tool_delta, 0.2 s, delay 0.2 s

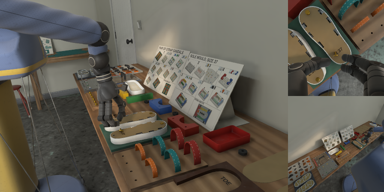R -146 409 915, 14 99 -5, -38 1 -92, 27, tips 0 -26 159, 15 24 160, -15 24 160. Base. Camera 474, -3 32 95, 100 9 0

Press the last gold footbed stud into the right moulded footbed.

R499500510500500500501t500500500i500500500m500500501 B500500500
